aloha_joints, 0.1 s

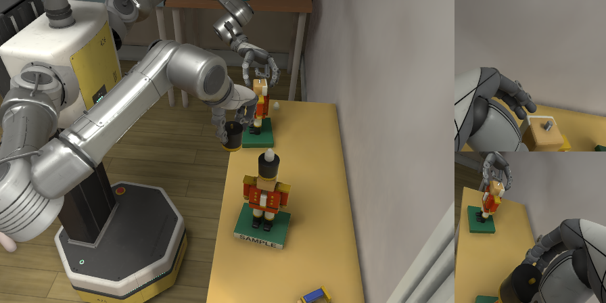R joints 76 79 -45 119 110 -71 1, 563 -222 357, -1 -1 -100, 48 88 -1, 42, tips 13 19 134, 26 77 136, 7 78 135, -11 46 60. L joints 54 87 -59 122 -123 21 -74, 570 188 215, 18 -82 -54, -98 -22 1, 60, tips 12 -13 134, 26 -89 135, 7 -89 135, -11 -44 71. Torso joints 639. Base. Camera 689 -835 899, -16 70 -70, 98 21 -1
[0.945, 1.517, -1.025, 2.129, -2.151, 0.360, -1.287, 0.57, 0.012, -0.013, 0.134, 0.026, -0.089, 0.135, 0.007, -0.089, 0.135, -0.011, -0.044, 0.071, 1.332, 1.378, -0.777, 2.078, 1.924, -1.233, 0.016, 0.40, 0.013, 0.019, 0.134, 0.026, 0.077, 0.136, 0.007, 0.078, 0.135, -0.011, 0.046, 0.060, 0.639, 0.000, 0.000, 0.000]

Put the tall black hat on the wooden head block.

[0.928, 1.492, -0.998, 2.137, -2.198, 0.394, -1.249, 0.57, 0.012, -0.013, 0.134, 0.026, -0.089, 0.135, 0.007, -0.089, 0.135, -0.011, -0.044, 0.071, 1.397, 1.259, -0.774, 2.059, 1.975, -1.273, -0.039, 0.26, 0.015, 0.040, 0.130, 0.025, 0.067, 0.133, 0.007, 0.068, 0.132, -0.011, 0.045, 0.061, 0.638, 0.000, 0.000, 0.000]
